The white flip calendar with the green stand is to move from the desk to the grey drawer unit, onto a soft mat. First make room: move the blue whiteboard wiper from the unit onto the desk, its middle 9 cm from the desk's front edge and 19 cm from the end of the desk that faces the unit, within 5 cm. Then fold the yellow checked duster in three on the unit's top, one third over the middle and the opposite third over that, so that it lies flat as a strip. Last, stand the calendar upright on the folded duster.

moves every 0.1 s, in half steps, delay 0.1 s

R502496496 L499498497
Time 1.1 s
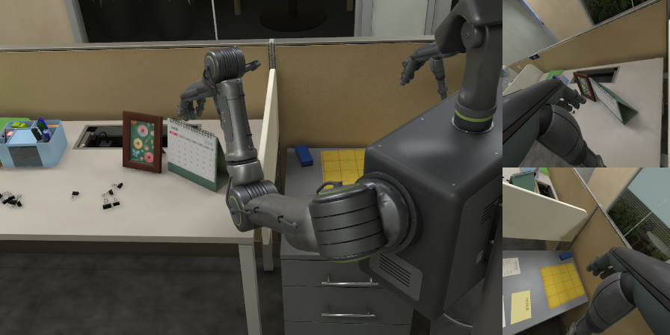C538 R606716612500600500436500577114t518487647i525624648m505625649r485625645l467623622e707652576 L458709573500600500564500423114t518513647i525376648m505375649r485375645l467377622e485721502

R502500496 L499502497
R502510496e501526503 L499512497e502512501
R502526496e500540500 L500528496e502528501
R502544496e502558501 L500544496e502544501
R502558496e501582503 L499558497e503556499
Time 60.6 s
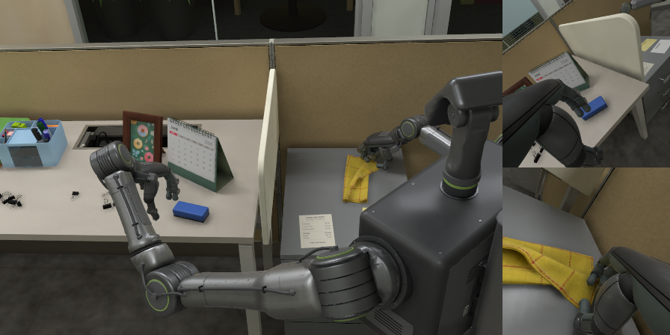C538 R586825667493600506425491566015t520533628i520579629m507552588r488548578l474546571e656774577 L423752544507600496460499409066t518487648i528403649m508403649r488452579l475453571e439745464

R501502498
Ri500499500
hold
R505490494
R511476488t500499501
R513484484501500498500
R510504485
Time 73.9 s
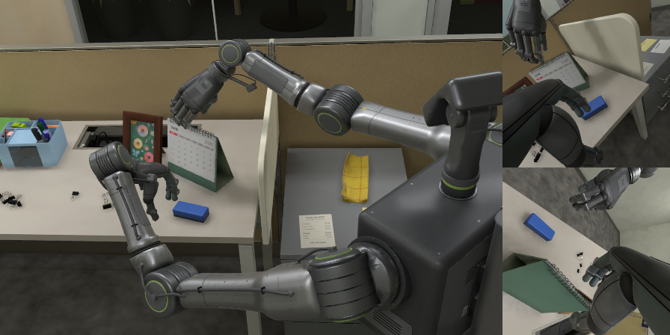C538 R441734618468583546431512429058t518518648i525593649m505593649r485594645l467597630e543706573 L423752543507600496460499409066t518487648i528403649m508403649r488452579l475453571e439745464

R503570499t500504500l500496500
R505564498i500499500
R505552498t500507499i500496499m500498499
R506532496t500500499i501500500m500499500
R506516496t499500500m499500500
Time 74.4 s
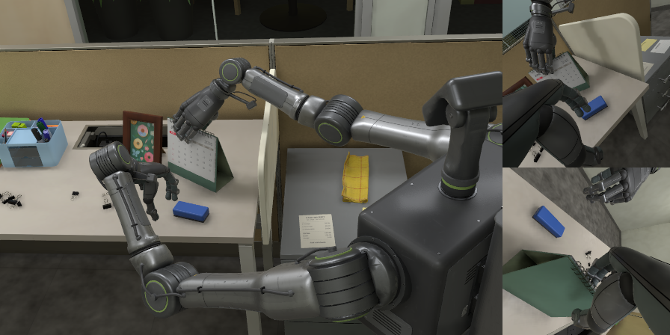C538 R440748619468583546431513429048t518523648i525588649m505589649r485589645l467592630e543713572 L423752543507600496460499409066t518487648i528403649m508403649r488452579l475453571e439745464

Rt500498500i500502500m500501500
hold
hold
R505498496t500503500i500497500m500496500r500496500l500497500
R504498493t500504500i500496500r500495500l500496500
R502496492t500504500m500495500r500495500l500496500
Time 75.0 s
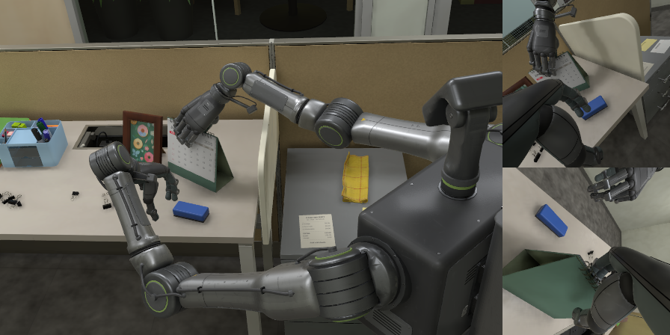C538 R440750619468583546431512429045t518524648i525587649m505587649r485587645l467590630e543714572 L423752543507600496460499409066t518487648i528403649m508403649r488452579l475453571e439746464

R502496492t500504500i500496500m500495500r500495500l500496500
Rt500503500i500496500m500495500r500495500l500495500
Rt500503500i500496500m500495500r500494500l500495500
Rt500503500i500496500m500495500r500494500l501495500
Rt500503500i500496500m500495500r500494500l501494500
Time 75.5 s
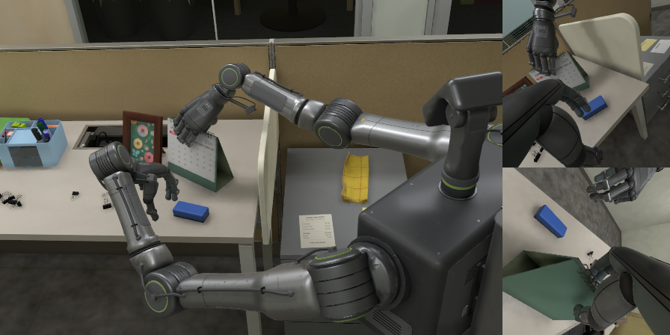C538 R440750618468583546431513429033t518529648i525582649m505580649r485579645l467583630e543714571 L423752543507600496460499409066t518487648i528403649m508403649r488452579l475453571e439745464

R506496496t500504500i500496500m500495500r500494500l500495500
Ri500496500m500495500r500494500l500495500
Rt500504500i500496500m500495500r500494500l500494500
Rt499504500i500496500m500499500r500494500l500494500
Rt499499500i500496500r500494500l500494500
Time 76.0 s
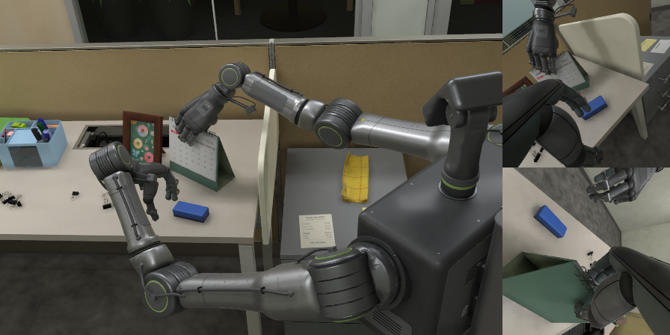C538 R440750618468583546431513429024t518533648i525576649m505574650r485570645l467575630e543714571 L423752543507600496460499409066t518487648i528403649m508403649r488452579l475453571e439745464

Rt500503499i500499500m500498499r500499499l500498500
Rt501510498i500496499m500496499r500501499
Rt502518495i500494498m500495498
Rt502519495i500492497m500495498r500499499
Rt501518495i500491497m500494498
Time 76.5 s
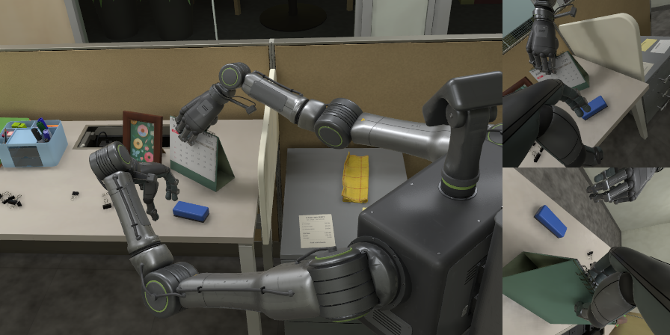C538 R440750618468583546431513429021t518535648i525575649m505572649r485570645l467571630e543714571 L423752543507600496460499409066t518487648i528403649m508403649r488452579l475453571e439745464

Rm500493498l500499500
hold
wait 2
R511474492
R514446489
R522408489500502500500
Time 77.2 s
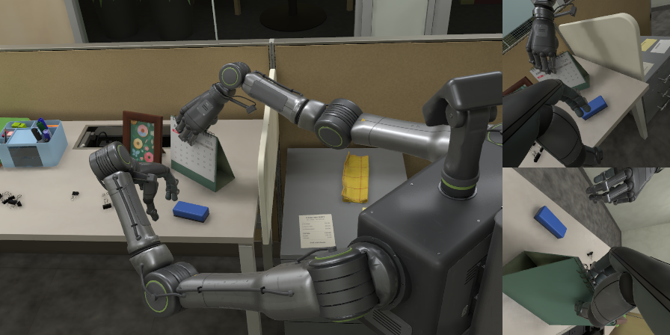C538 R440748618468583546431512429020t519536648i525575649m504572650r485569644l467570630e543715571 L423752543507600496460499409066t518487648i528403649m508403649r488452579l475453571e439746464

R530382490500504500500
R538366497500508500500
R542360506500512500500
R546358515500514500500
R548358520500516500500
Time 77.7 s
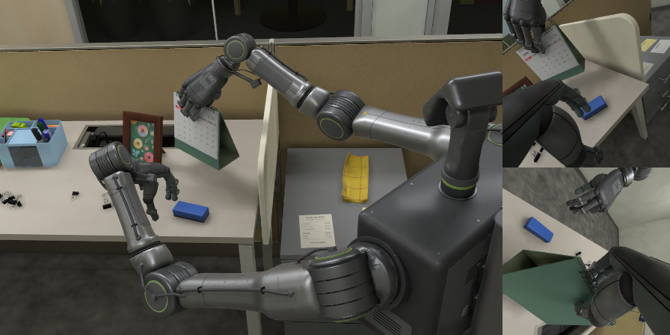C538 R446725618470583548427512432020t519536648i525575649m504572650r485568644l467570630e544710574 L423752543507600496460499409066t518487648i528403649m508403649r488452579l475453571e439745464

R552360522500518500500
R554362526500518500500
R562368532500516500500
R572374539500516500500
R584386547500514500500
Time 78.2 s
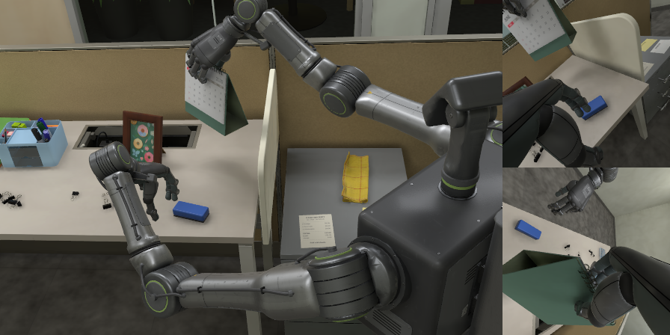C538 R456697623475583551420512441020t519536648i525575649m504572650r485568644l467570630e547695579 L423752543507600496460499409066t518487648i528403649m508403649r488452579l475453571e439745464

R593398555500512500500
R601412561500510500500
R609424567500508500500
R616440573500506500500
R618452576500504500500
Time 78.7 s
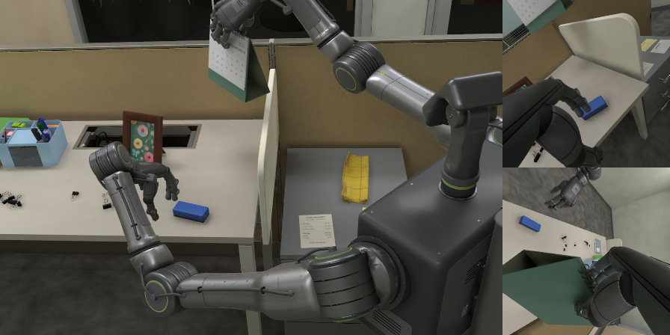C538 R475679636479583552416512447020t519536648i525575649m504572650r485568644l467570630e557683587 L423752543507600496460499409066t518487648i528403649m508403649r488452579l475453571e439745464

R622464578500504500500t500517495i499490497m501493496
R624476577500506500500
R627492572500508500500
R630508567500510500500
R628530557500514500500
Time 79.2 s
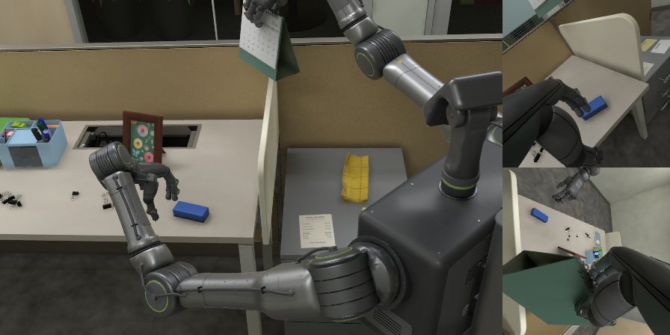C538 R499674652481583553414512451020t519536648i525575649m505572649r485568644l467570630e572680597 L423752543507600496460499409066t518487648i528403649m508403649r488452579l475453571e439745464

R625550546500518500500r500500501
R618572529501522498500
R607588514501526498500
R595604499498528499500r500498500
R585614487498530499500
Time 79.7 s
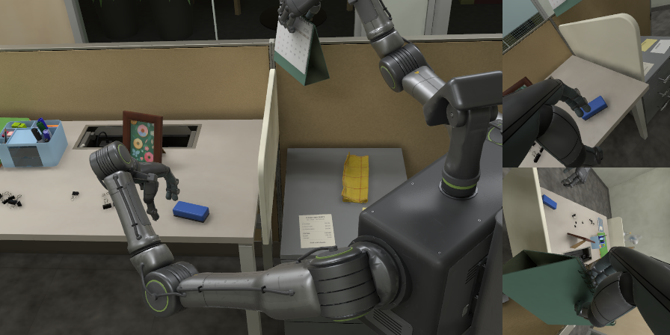C538 R523686660488582556408512463020t519536648i525575649m505572649r485569645l467570630e590696607 L423752544507600496460499409066t518487648i528403649m508403649r488452579l475453571e439746464

R578620479498530499500
R573624477498530499500
R571624476498532499500
R569626475498532499500
R569624475500532500500
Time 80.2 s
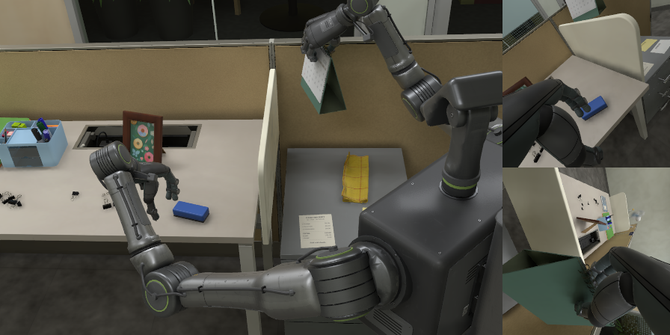C538 R539711657501582557402512483020t519536648i525575649m505572649r485568645l467570630e607722609 L423752544507600496460499409066t518487648i528403649m508403649r488452579l475453571e439745464

R569624475500530500500
R569624475500530500500
R569624475498530499500
R569624475498530499500
R566624476500528500500
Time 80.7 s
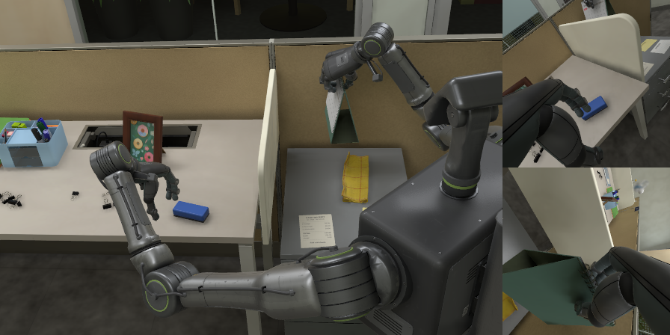C538 R554737653513582555401512505020t519536648i525575649m505572649r485568645l467570630e623745603 L423752544507600496460499409066t518487648i528403649m508403649r488452579l475453571e439745464

R558628478500526500500
R550632481500522500500
R540630484499518497500
R529626488499512497500
R518606491
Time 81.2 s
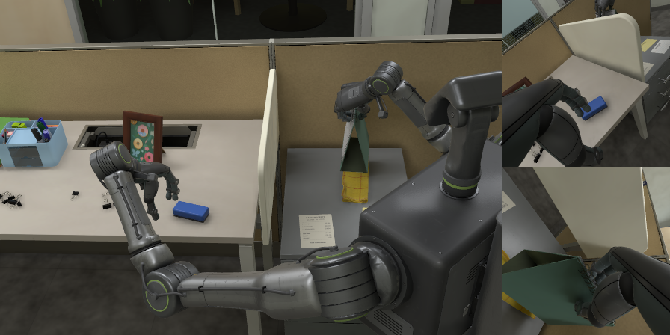C538 R565764650522583552403512521020t519536648i525575649m505572649r485568645l467570630e636764591 L423752544507600496460499409066t518487648i528403649m508403649r488452579l475453571e439745464

R510582494500504500500
R505548496
Rt499517495m500494498
hold
hold
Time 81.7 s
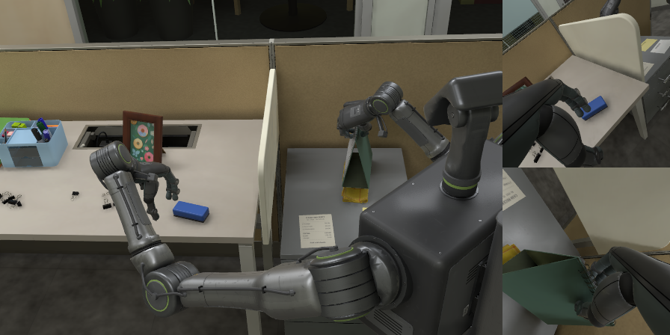C538 R566777649523583551404513524020t519536648i525575649m505572649r485568645l467570630e638774582 L423752544507600496460499409066t518487648i528403649m508403649r488452579l475453571e439745464

hold
hold
hold
R498496499
R496496500
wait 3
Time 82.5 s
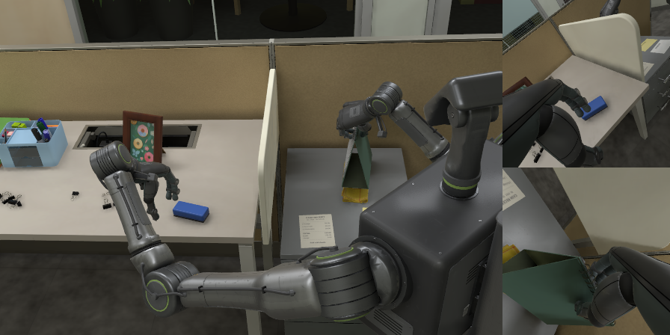C538 R566777649523583551404513524020t519536648i525575649m505572649r485568645l467570630e638774582 L423752544507600496460499409066t518487648i528403649m508403649r488452579l475453571e439745464

hold
R501498498502498501500
R504502497503498504500
R506506496504496505500
R509508496504494505500
R509510496506494505500
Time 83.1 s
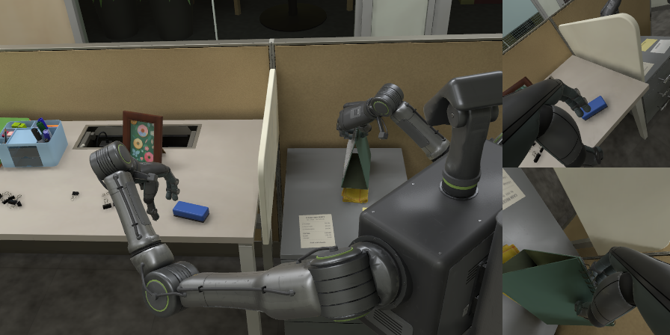C538 R566778649521582553403511522020t519536648i525575649m505572649r485568645l467570630e639774582 L423752544507600496460499409066t518487648i528403649m508403649r488452579l475453571e439745464

R508510497506494505500
R506512496
R504512497
R501510498
R501510498t498516496r501498499
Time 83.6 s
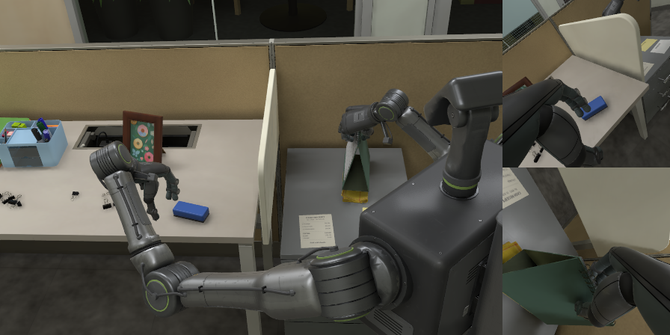C538 R567781649517581556402508519020t519536648i525575649m505572649r485568645l467570630e644776579 L423752544507600496460499409066t518487648i528403649m508403649r488452579l475453571e439745464

R501510498
R501510498
R501510498
R501508498
R501508498
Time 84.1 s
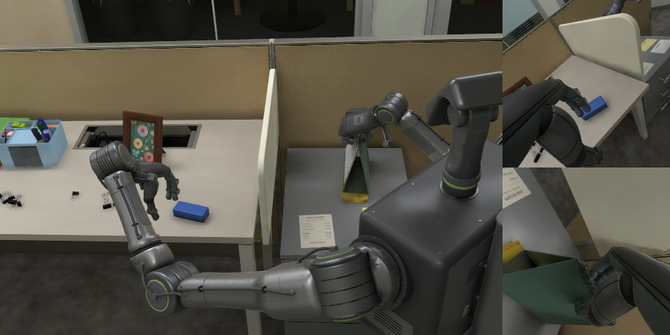C538 R567784649517581555402508520020t518535648i525574649m505572649r485568645l467570630e644778578 L423752544507600496460499409066t518487648i528403649m508403649r488452579l475453571e439745464

R501508498
R499508497
R499510497
R499510497
R501508498
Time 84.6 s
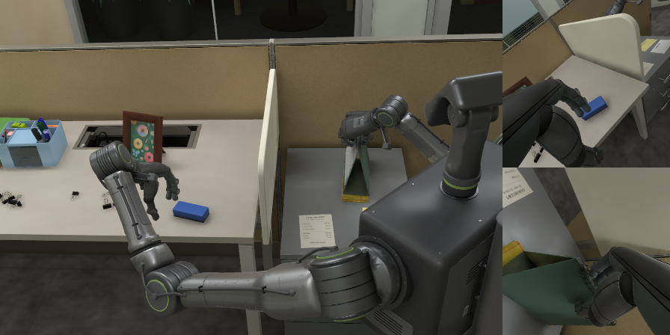C538 R567786649517581556402508520020t518535648i525574649m505572649r485568645l467570630e644779576 L423752544507600496460499409066t518487648i528403649m508403649r488452579l475453571e439745464

hold
R501496498t500517495r500497498
hold
hold
hold
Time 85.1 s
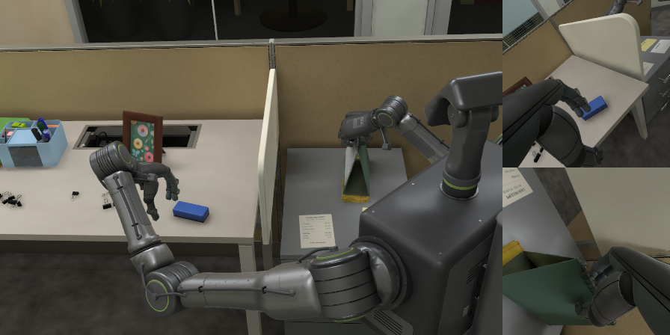C538 R567786649518581556402508520020t518535648i525574649m505572649r485568644l467570630e644779576 L423752544507600496460499409066t518487648i528403649m508403649r488452579l475453571e439745464

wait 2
R502498496t500509498i500495499m500497499r500499500
Rt500501500i500499500m500499500r500499500
Rt500499500i500501500m500501500r500501500l500501500
hold
Rt500500499i500501500m500501500r500502500l500502500
Rt500499500i500501500m500501500r500502500l500502500
Rt500496500i500505500m500505500r500505500l500505500
Rt500493500i500510500m500511500r500510500l501509500
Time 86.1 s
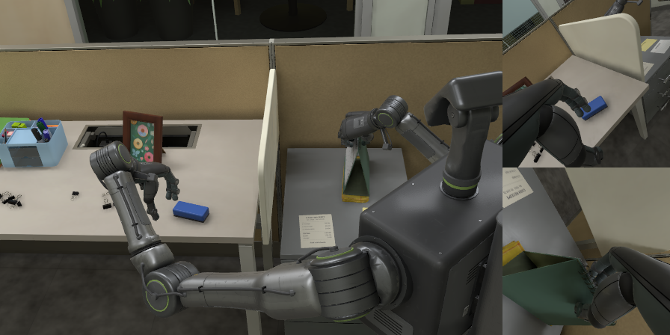C538 R567786649517581556402508519025t517533648i525577649m504574649r485570644l467573630e644779576 L423752544507600496460499409066t518487648i528403649m508403649r488452579l475453571e439745464

Rt500491500i500511500m500513500r500514500l499516500
Rt500490500i500511500m500512500r500517500l500516500
Rt500490500i500510500m500511500r500516500l500515500
Rt500492500i500508500m500509500r500512500l501511499
Ri500504500
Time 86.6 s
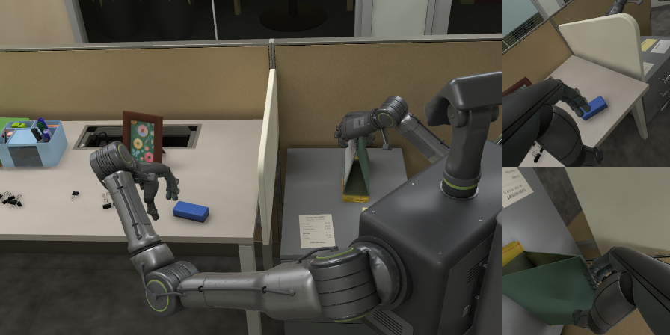C538 R567786649517581556402508519055t517520648i525593649m504592649r485592645l467594631e644779576 L423752544507600496460499409066t518487648i528403649m508403649r488452579l475453571e439745464

hold
Rl500501500
hold
hold
R501496498
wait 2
R501496498
hold
R500484500
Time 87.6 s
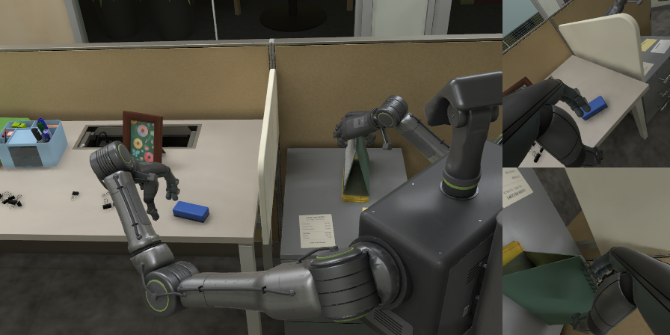C538 R567786649517581556402508519062t517516648i525595649m504596649r485596644l467599630e644779576 L423752544507600496460499409066t518487648i528403649m508403649r488452579l475453571e439745464

R501462498
R502434496
R502408492
R504392484
R506388467
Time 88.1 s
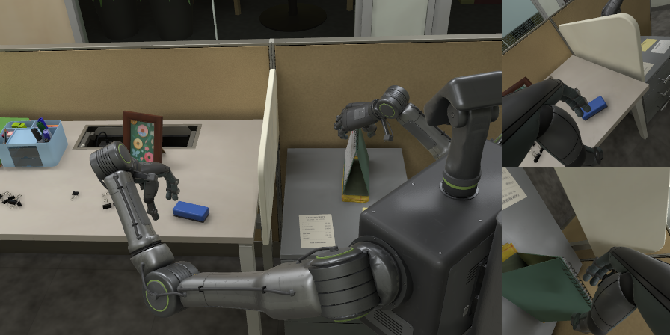C538 R567775648517581556402507519062t517516648i525595649m504596649r485596644l467599630e644775581 L423752544507600496460499409066t518487648i528403649m508403649r488452579l475453571e439745464

R509388453
R510394442
R510404440
R509418446
R509440460
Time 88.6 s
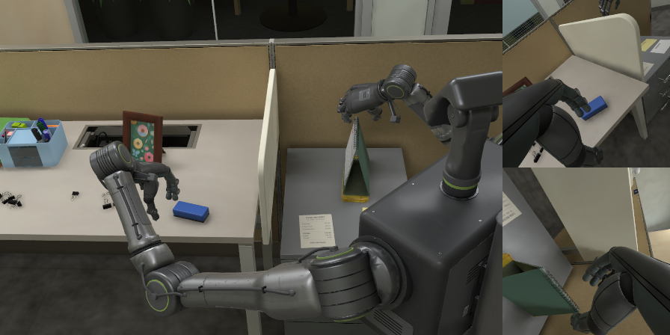C538 R569754639517581556402507519062t517516648i525595649m504596649r485596644l467599630e645763590 L423752543507600496460499409066t518487648i528403649m508403649r488452579l475453571e439745464

R507464474
hold
hold
hold
hold
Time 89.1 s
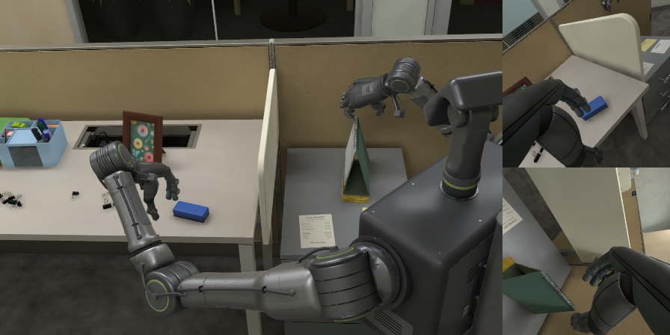C538 R570749635517581556402508519062t517516648i525595649m504596649r485596644l467599630e645759593 L423752544507600496460499409066t518487648i528403649m508403649r488452579l475453571e439745464

hold
hold
hold
hold
hold
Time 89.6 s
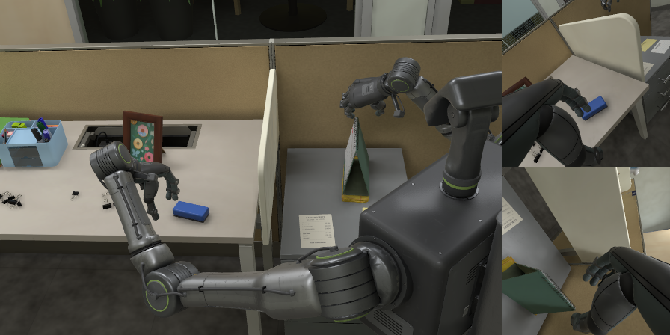C538 R570749635517581556402508520062t517516648i525595649m504596649r485596644l467599630e645759593 L423752544507600496460499409066t518487648i528403649m508403649r488452579l475453571e439745464

hold
hold
hold
hold
hold
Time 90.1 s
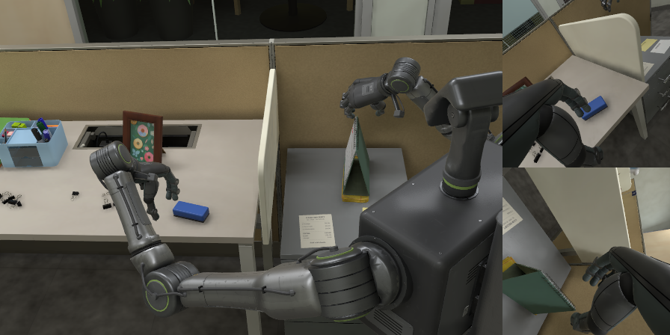C538 R570749635517581556402508520062t517516648i525595649m504596649r485596644l467599630e645759593 L423752544507600496460499409066t518487648i528403649m508403649r488452579l475453571e439745464

done
